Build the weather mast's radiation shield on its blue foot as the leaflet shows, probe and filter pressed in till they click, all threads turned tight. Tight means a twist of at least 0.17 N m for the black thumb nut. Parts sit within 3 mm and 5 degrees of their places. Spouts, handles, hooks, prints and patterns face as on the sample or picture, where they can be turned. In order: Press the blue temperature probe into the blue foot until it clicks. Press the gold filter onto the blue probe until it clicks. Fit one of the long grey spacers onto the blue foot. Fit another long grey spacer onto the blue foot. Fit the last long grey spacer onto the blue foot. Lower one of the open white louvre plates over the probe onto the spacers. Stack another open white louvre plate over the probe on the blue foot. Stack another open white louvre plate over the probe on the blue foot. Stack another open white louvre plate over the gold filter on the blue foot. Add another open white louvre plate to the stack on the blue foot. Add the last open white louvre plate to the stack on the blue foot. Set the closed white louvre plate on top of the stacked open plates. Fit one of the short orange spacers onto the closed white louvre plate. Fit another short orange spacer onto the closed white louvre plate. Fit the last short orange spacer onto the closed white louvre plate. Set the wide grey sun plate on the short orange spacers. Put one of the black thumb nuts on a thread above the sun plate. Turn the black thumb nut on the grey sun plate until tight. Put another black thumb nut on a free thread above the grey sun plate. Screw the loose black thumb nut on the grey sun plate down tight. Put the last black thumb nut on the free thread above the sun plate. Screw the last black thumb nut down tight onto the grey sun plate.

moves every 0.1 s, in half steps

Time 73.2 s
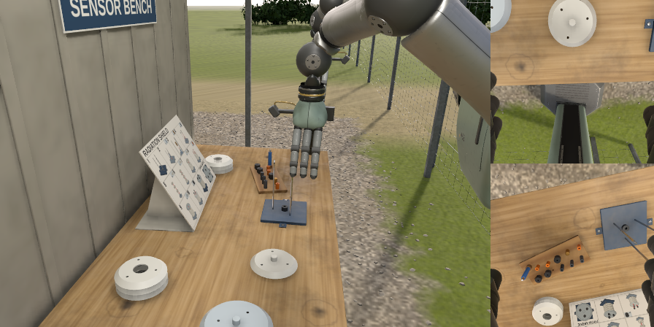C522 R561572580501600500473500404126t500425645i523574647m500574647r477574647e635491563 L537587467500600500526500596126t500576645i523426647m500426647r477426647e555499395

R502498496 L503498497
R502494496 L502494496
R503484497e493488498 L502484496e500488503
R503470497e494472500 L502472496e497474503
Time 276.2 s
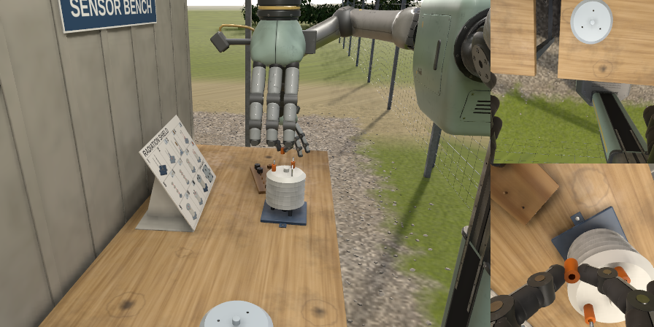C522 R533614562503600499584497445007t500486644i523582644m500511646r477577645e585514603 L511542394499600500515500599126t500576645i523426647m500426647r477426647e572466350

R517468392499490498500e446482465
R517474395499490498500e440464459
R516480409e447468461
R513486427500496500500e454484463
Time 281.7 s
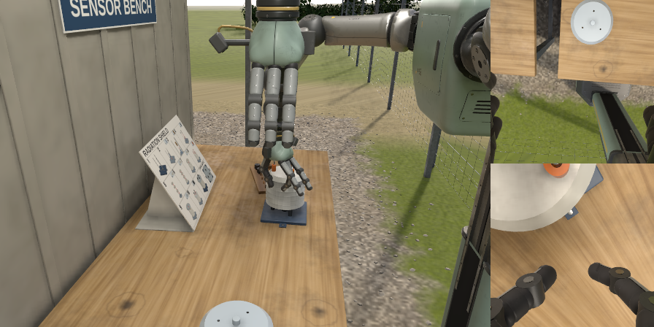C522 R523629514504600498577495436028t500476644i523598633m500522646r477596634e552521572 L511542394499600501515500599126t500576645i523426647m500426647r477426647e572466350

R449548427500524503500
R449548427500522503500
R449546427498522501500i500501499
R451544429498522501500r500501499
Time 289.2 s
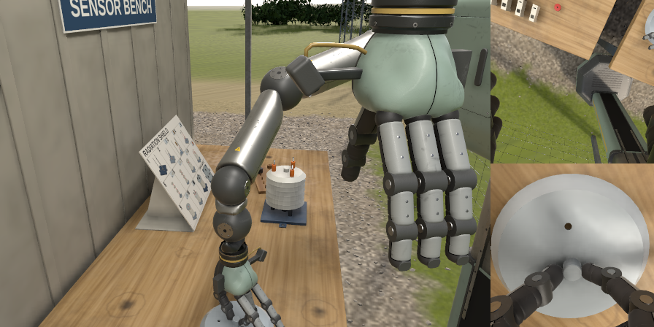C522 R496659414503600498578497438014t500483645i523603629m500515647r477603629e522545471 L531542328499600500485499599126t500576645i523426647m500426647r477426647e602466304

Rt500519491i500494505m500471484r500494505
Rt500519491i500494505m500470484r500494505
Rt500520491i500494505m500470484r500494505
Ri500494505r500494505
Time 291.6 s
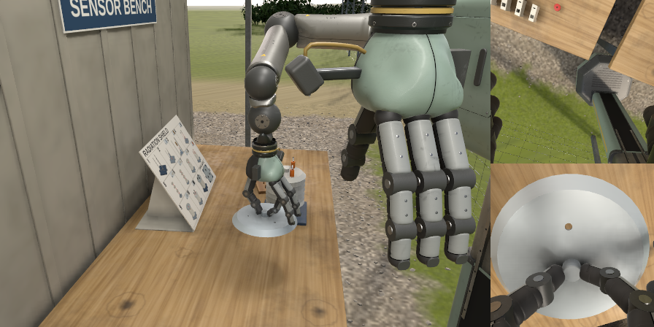C522 R513618465503600498591497459011t500485644i523578645m500513646r477577645e527516532 L531542328499600500485499599126t500576645i523426647m500426647r477426647e602467304

R527444580502490499500
R524454567502492499500
R519464552500494500500e537470539
R515478535e527470527
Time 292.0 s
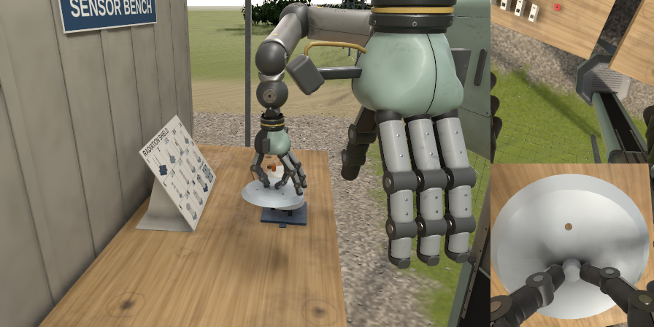C522 R518608480503600498594497465011t500485644i523578645m500513646r477577645e538510546 L531542329499600500485500599126t500576645i523426647m500426647r477426647e602467304

R509488519500498500500e513482512
R505496509502498499500
hold
hold
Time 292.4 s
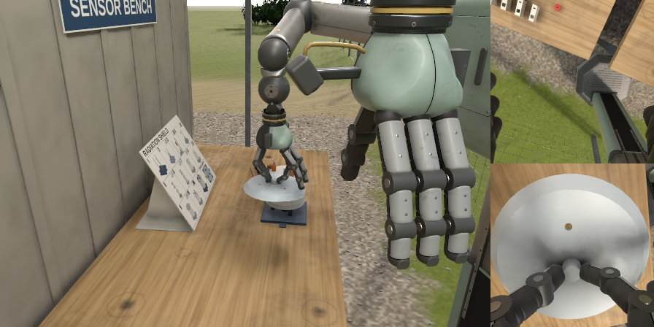C522 R519607483503600499594496466011t500485644i523578645m500513646r477577645e540508548 L531542329499600500485500599126t500576645i523426647m500426647r477426647e602466304

hold
B500499499
B498491492
B496478480
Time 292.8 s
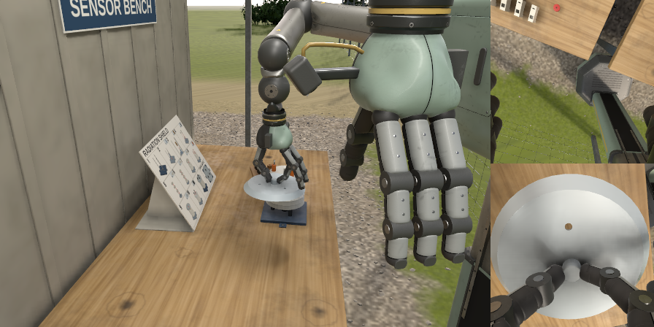C522 R520607484503600499594496465011t500485644i523578645m500513646r477577645e541508550 L530542330499600501486499599126t500576645i523426647m500426647r477426647e601466305

B493464466
B490454456
B488446449
B487442445
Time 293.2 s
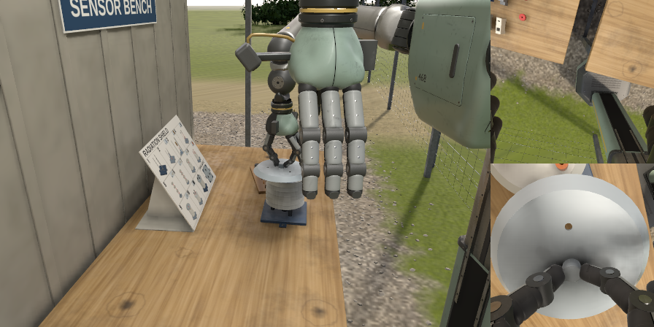C522 R528607517503600498588496453011t500485644i523578645m500513646r477577645e559508580 L520542363499600500498500600126t500576645i523426647m500426647r477426647e587466329

R504496499 B487443446
B488449452
B490459460
B493471471
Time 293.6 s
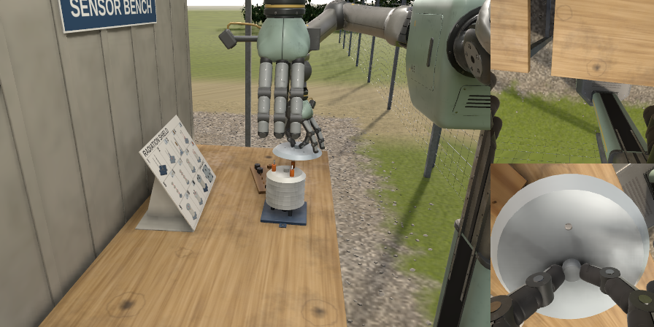C522 R545607556503600497581496441011t500485644i523578645m500513646r477577645e582508611 L514541404499600500513500599126t500576645i523426647m500426647r477426647e574466359

B497484483
hold
hold
hold
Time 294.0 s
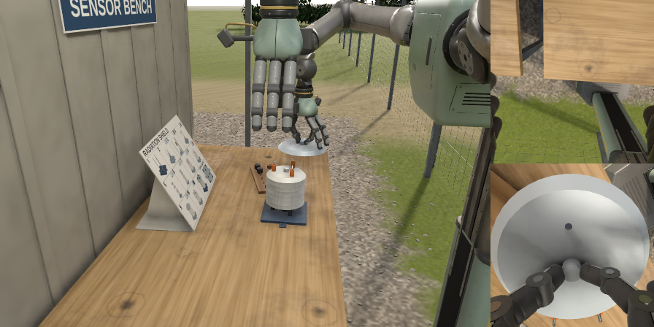C522 R548607561503600498579496439011t500485644i523578645m500513646r477577645e587508616 L512542410499600500516500599126t500576645i523426647m500426647r477426647e572467365

hold
hold
hold
hold
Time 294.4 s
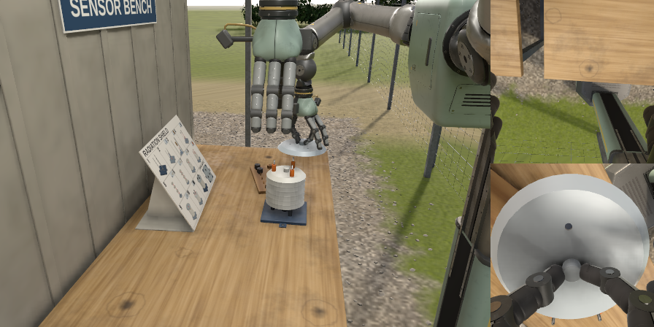C522 R548607561503600498579496439011t500485644i523578645m500513646r477577645e588508616 L513542410499600501516500599126t500576645i523426647m500426647r477426647e572466365

hold
hold
hold
hold
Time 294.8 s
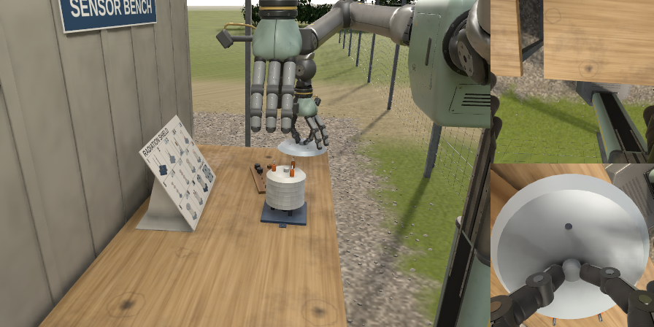C522 R548607561503600498579496439011t500485644i523578645m500513646r477577645e588508616 L512542410499600501516500599126t500576645i523426647m500426647r477426647e572466365

hold
hold
hold
hold
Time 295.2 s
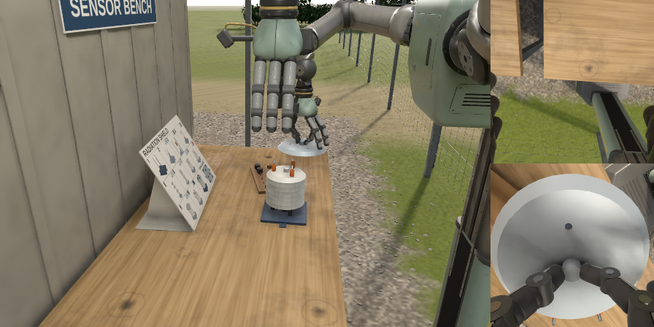C522 R548607561503600498579496439011t500485644i523578645m500513646r477577645e588508616 L513542410499600501516500599126t500576645i523426647m500426647r477426647e572466365

R495498491
R488498481
R477500464
R465502451
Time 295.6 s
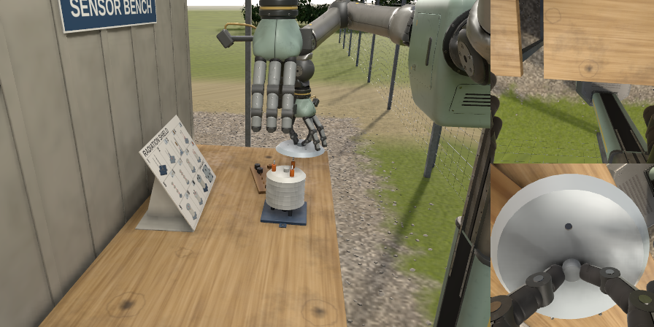C522 R545607557503600498579496439011t500485644i523578645m500513646r477577645e583508613 L512542410499600500516500599126t500576645i523426647m500426647r477426647e572466365

R460506445
R461508446
R466510452
R475514466
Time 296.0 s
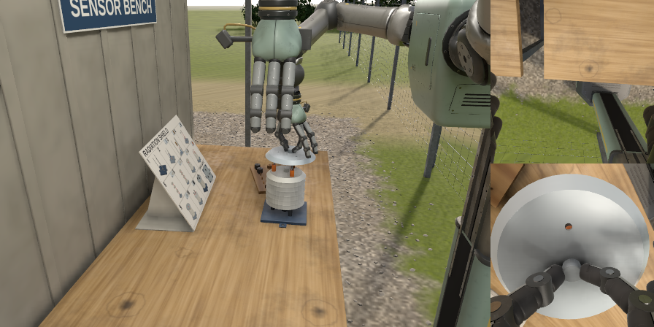C522 R536609545503600498579496439011t500485644i523578645m500513646r477577645e570509604 L512542410499600501516500599126t500576645i523426647m500426647r477426647e572466365

R486512481
R495510491
R500508497
R503506500
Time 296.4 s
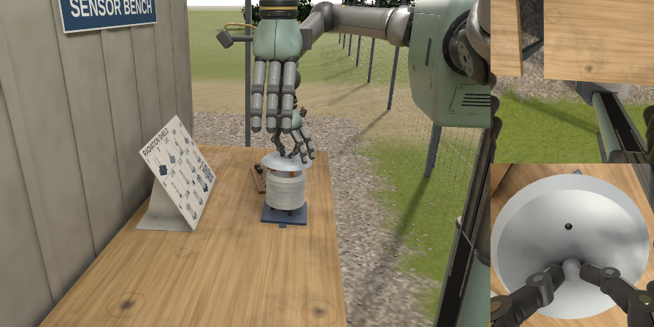C522 R533612542503600498579496439011t500485644i523578645m500513646r477577645e567510601 L512542410499600501516500599126t500576645i523426647m500426647r477426647e572466365

R503506500
R503508500e496498495
R503508500
R501506502
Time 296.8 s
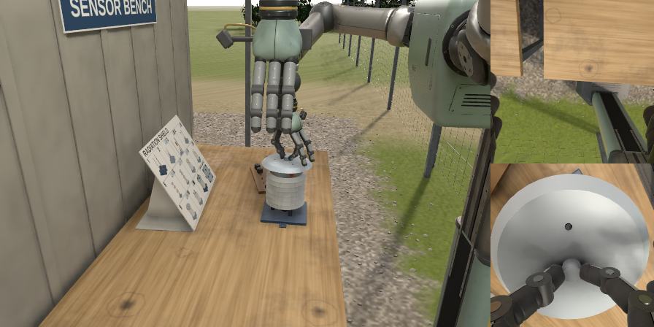C522 R533614542503600498579496439011t500485644i523578645m500513646r477577645e567510601 L512542410499600501516500599126t500576645i523426647m500426647r477426647e572466365

R503504500
hold
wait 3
R501498502
R503498503
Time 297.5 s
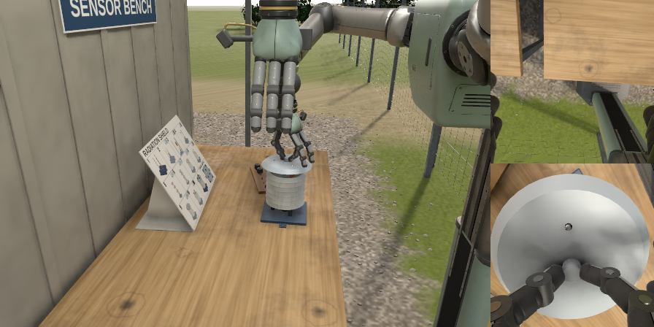C522 R533614542503600498579496439011t500485644i523578645m500513646r477577645e567511601 L512542410499600501516500599126t500576645i523426647m500426647r477426647e572466365

hold
hold
R503504503
R503510503
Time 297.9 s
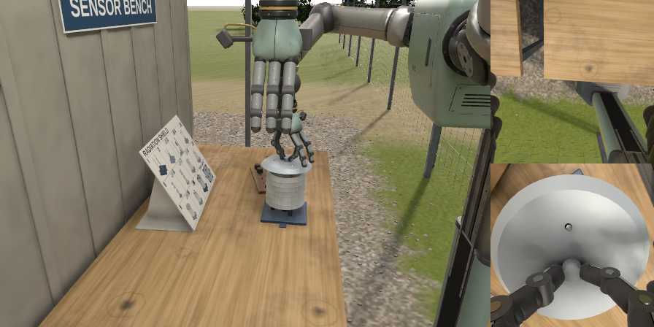C522 R533615543503600498579496439011t500485644i523578645m500513646r477577645e567511601 L512542410499600501516500599126t500576645i523426647m500426647r477426647e572466365

R503512500
R503508500
R503504500
hold
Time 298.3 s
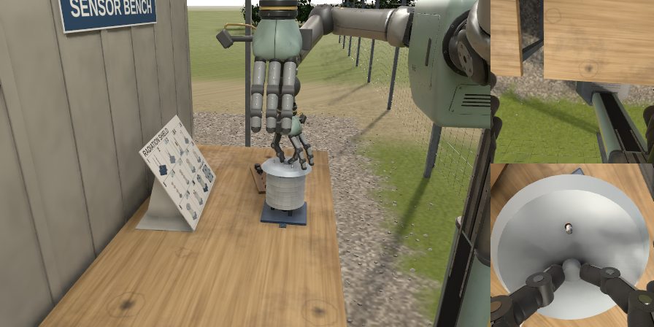C522 R533617542503600498579496439011t500485644i523578645m500513646r477577645e566512601 L512542410499600501516500599126t500576645i523426647m500426647r477426647e572466365

hold
R504498502
hold
hold
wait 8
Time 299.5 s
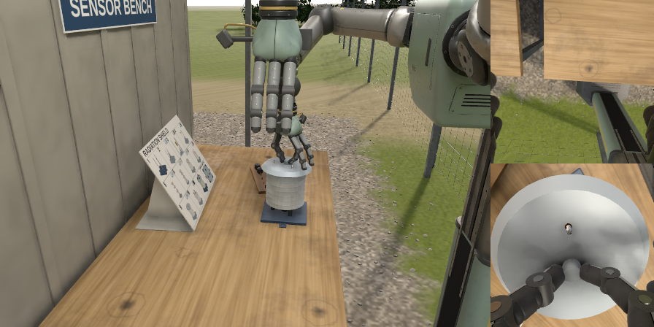C522 R533617542503600498579496439011t500485644i523578645m500513646r477577645e566512601 L512542410499600501516499599126t500576645i523426647m500426647r477426647e572466365

R503502503t500510496m500484493
R503504503t500501500m500499500
Rt500499500m500501500
R504500502t500499500
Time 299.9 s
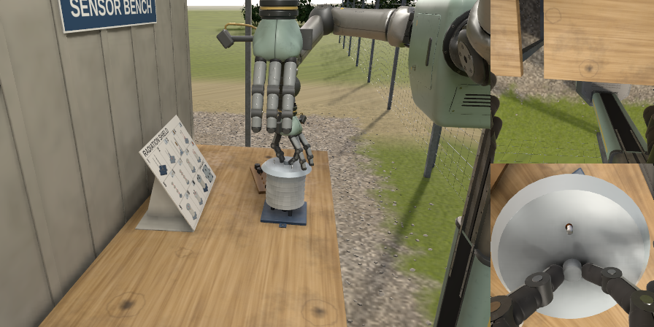C522 R533617543503600498579497439014t500484644i523578645m500516646r477577645e566513601 L512542410499600501516499599126t500576645i523426647m500426647r477426647e572466365

R504490502t500499500
R504474502t500498500i500502499m500501500r500502499
R500462506t500495500i500503499m500504500r500503499
R498464515t500497500i500514493m500502500r500513493
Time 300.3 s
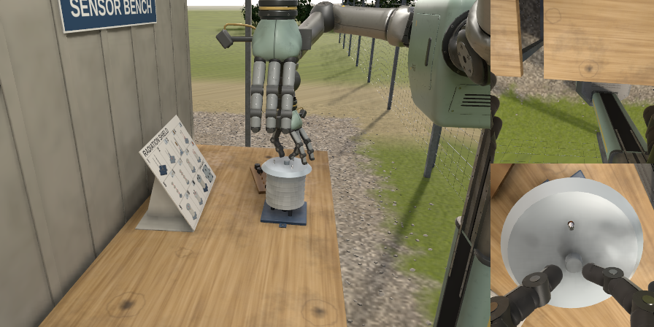C522 R533612544503600498579497439019t500481645i523580644m500518646r477580644e567510602 L512542410499600501516500599126t500576645i523426647m500426647r477426647e572466365

R493482541t500495500i500517491m500505500r500517490
R486504566t500494500i500516490m500506500r500516490
R479520591500498500500i500511492r500513491
R477530601500492500500r500509493e528510523
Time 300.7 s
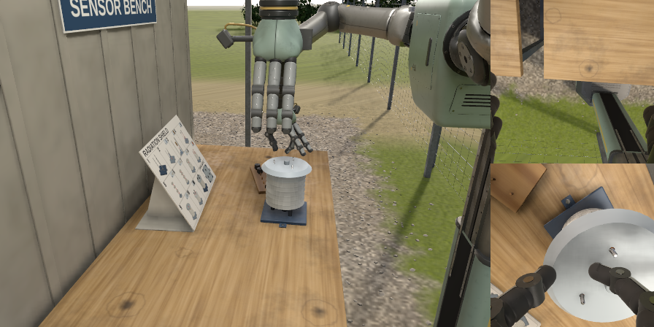C522 R529613559503600498580496440030t500476645i523596635m500523646r477598633e574510607 L512542410499600501516499599126t500576645i523426647m500426647r477426647e572466365

R476534603500480500500e526506520
R477534601501466502500i500504497e518510514
R478536599501452502500i500504496e511512509
R478538596501442502500r500501499e503510503
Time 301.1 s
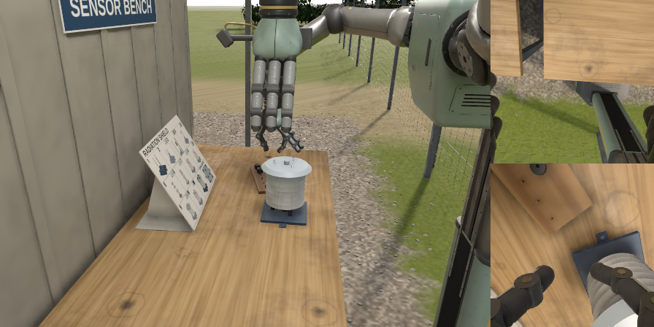C522 R524621581504600498593496465032t500474645i523600632m500524646r477602630e579512611 L512542410499600501516500599126t500576645i523426647m500426647r477426647e572466365

R477544595501438502500i500503497e494512500
R475546596501434502500e492528497
R478550594501432502500e488534492
R480556592501432502500e484542488
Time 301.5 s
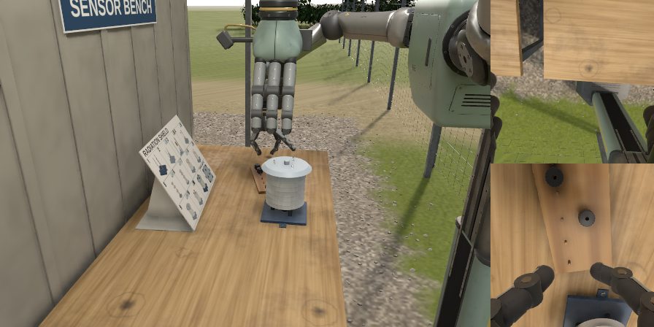C522 R519632602505600500599495513032t500474645i523602629m500524646r477602629e577517611 L512542410499600501516500599126t500576645i523426647m500426647r477426647e572467365

R477554586500436503500e480546483
R482560580501440502500e479554476
R486556563501452502500e476556473
R490552546501464502500e478554472
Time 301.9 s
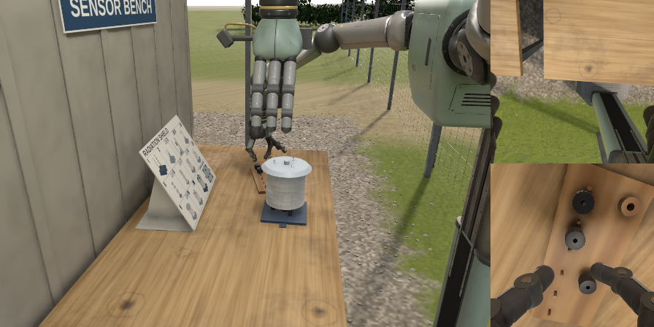C522 R514645618504600501586496551032t500474645i523602629m500524646r477602629e573528606 L512542410499600500516500599126t500576645i523426647m500426647r477426647e572466365

R496538525501478502500e485536476
R499526511501488502500
R501510502
hold
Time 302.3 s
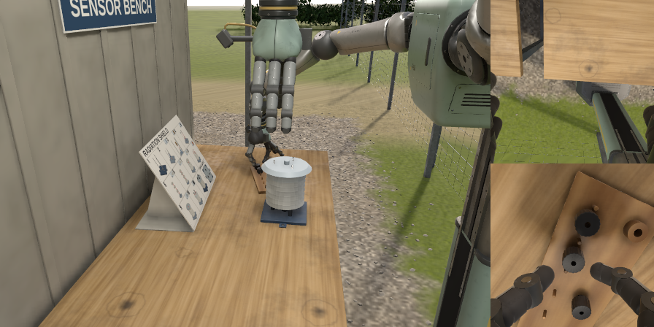C522 R514650620503600502582496558032t500474645i523602629m500524646r477602629e571533603 L512542410499600501516500599126t500576645i523426647m500426647r477426647e572466365

R503496500501500502500
hold
hold
R506508498
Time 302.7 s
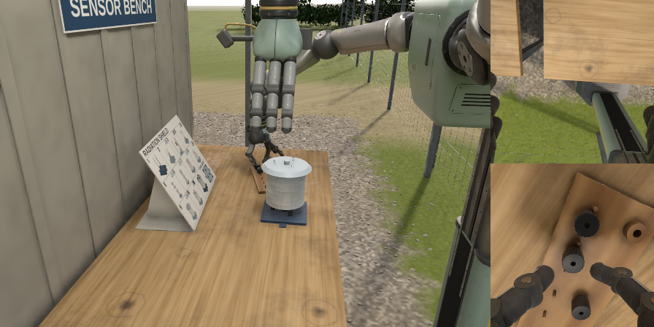C522 R514650620503600502582496558032t500474645i523602629m500524646r477602629e571533604 L512542410499600501516500599126t500576645i523426647m500426647r477426647e572466365

R507518499
R507526499
R504528499
R503522497
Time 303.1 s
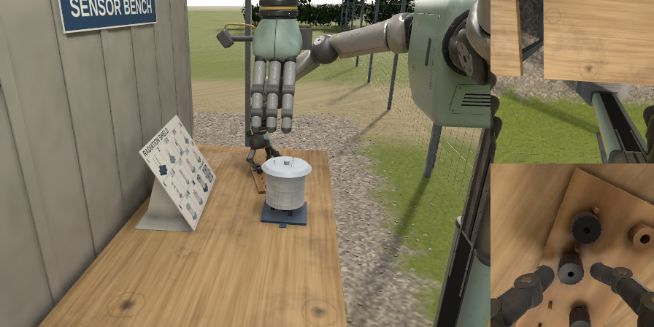C522 R514656620503600502582496558032t500474645i523602629m500524646r477602629e570537602 L512542410499600501516500599126t500576645i523426647m500426647r477426647e572466365

R502512499500500500500
hold
hold
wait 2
R503498497
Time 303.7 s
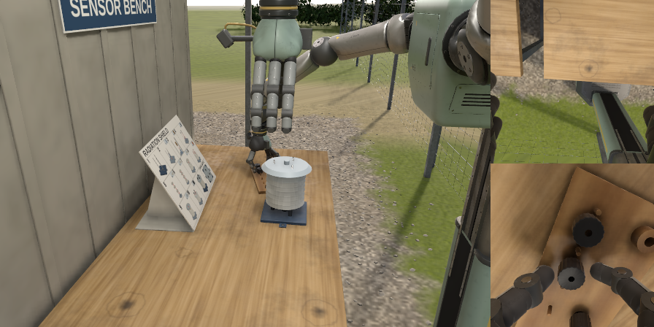C522 R514657620503600502582496558032t500474645i523602629m500524646r477602629e570538601 L512542410499600501516500599126t500576645i523426647m500426647r477426647e572466365

hold
R503496497
hold
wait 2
R503502497t500503500m500497500
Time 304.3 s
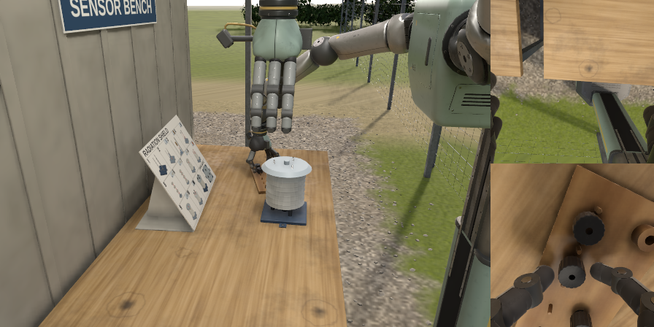C522 R514657620503600502582496558032t500474645i523602629m500524646r477602629e570538601 L512542410499600501516500599126t500576645i523426647m500426647r477426647e572466365

R503504497t500506500m500494500
Rt500509500m500490500
Rt500503500m500495499r500499501
Rt500511497i500496504m500483494r500496504
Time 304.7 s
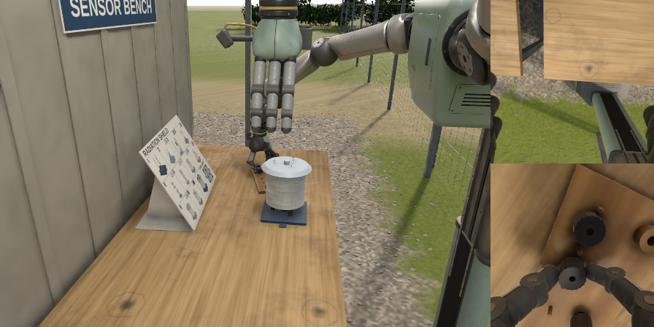C522 R514658620503600502582496558021t500480645i523602629m500518647r477602629e570539601 L512542410499600501516500599126t500576645i523426647m500426647r477426647e572466365

Rt500519491i500494505m500471485r500494505
R502496499t500525488m500465480r500494505
R502490499i500494505r500494505
R503482497500498500500t500525488i500494505m500465480r500494505
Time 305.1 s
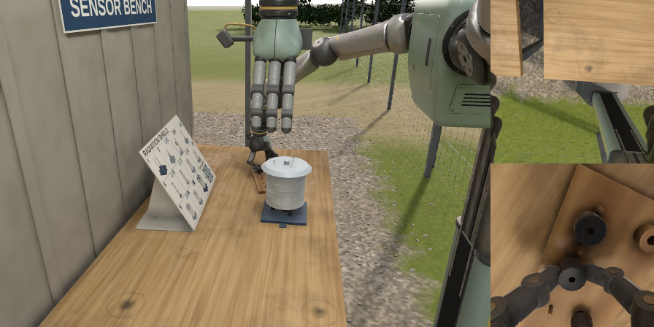C522 R514657620503600502582496558017t500481644i523596634m500517646r477596635e570538601 L512542410499600501516500599126t500576645i523426647m500426647r477426647e572466365

R505470493500494500500t500524489i500493505r500493505
R507448478500480500500
R510428457500464500500
R511418437500448500500i500495503r500496502e522444528
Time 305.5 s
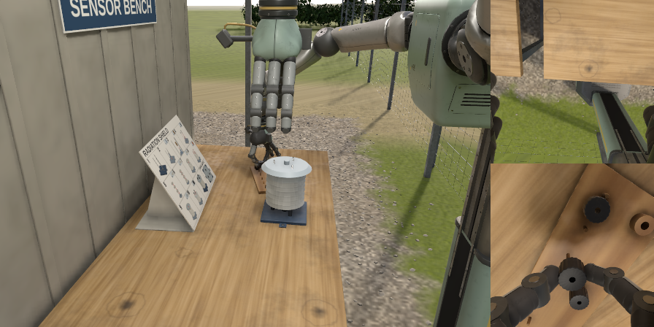C522 R515647615503600502572496569017t500481644i523589639m500517646r477589640e573529606 L512542410499600500516500599126t500576645i523426647m500426647r477426647e572466365

R513418424500438500500i500494503r500495503
R514424419500434500500
R513428412500428500500i500495502r500495503
R513434409500428500500i500495502
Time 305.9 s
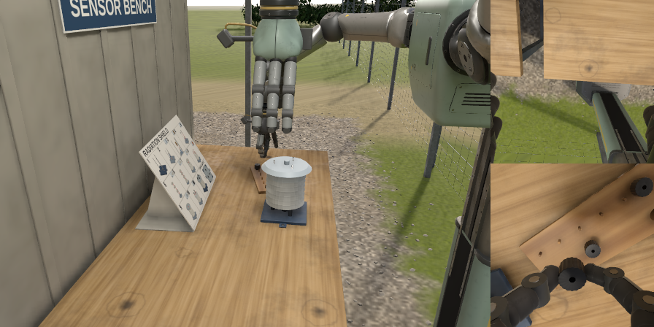C522 R518631598501600504530496595017t500481644i523583643m500517646r477584642e578517611 L513542410499600501516500599126t500576645i523426647m500426647r477426647e572466365

R514438407500430500500i500495502r500498501
R516444406499434498500
R516446403499438498500
R516450400500450500500
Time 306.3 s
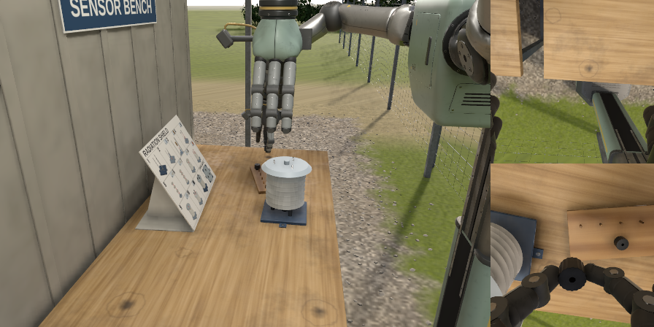C522 R520618577499600503480497598017t500481644i523579644m500517646r477582644e576509609 L512542410499600500516500599126t500576645i523426647m500426647r477426647e572466365

R516456400500464500500r500499500
R515460399499480498500e461476462
R516466403e458478455
R513474414r500497501
